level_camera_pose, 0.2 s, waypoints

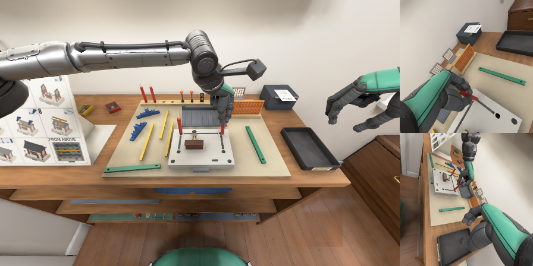R 330 201 222, -1 100 2, -77 -2 64, 31, tips 15 24 124, 24 69 125, 6 70 125, -10 40 66, -21 39 60. L 76 285 325, 5 98 -19, -50 -14 -86, 2, tips 15 -39 124, 24 -55 125, 6 -58 125, -10 -42 56, -22 -42 51. Base. Head 0 33. Camera 389, 0 73 68, 100 0 0
R583550306499600502423498564031t500500500i500500500m500500500r500500500l500500500 L519571331505598481450486414002t500500500i500500500m500500500r500500500l500500500 B500500500 E500500

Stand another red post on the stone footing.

Rt500501500r500500499 L519572332505598483450487414000t501490497i499504499m500506498r500501501
